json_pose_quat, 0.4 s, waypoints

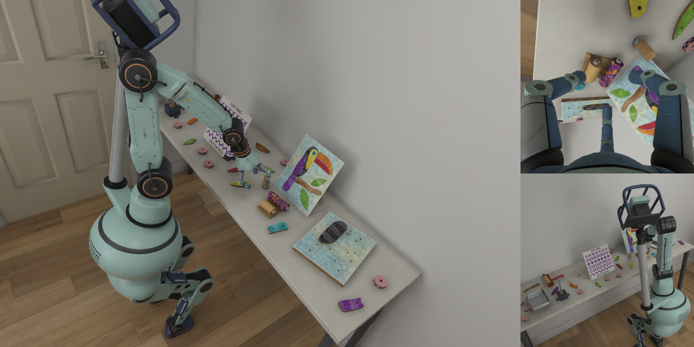R 312 -140 139, 43 -18 -89, 90 6 42, 70, tips 0 -43 145, 37 22 145, -37 21 145. Base. Camera -376 -856 981, 54 55 -63, 79 -60 15
{"arm": {"position": [0.312, -0.140, 0.139], "rotation": [0.220, 0.680, 0.693, 0.089], "gripper": 0.070, "thumb": [0.000, -0.043, 0.145], "index": [0.037, 0.022, 0.145], "middle": [-0.037, 0.021, 0.145]}, "base": [0.000, 0.000, 0.000]}

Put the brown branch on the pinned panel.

{"arm": {"position": [0.313, -0.139, 0.139], "thumb": [0.000, -0.042, 0.145], "index": [0.037, 0.022, 0.146], "middle": [-0.038, 0.022, 0.145]}, "base": [0.001, 0.014, 0.004]}
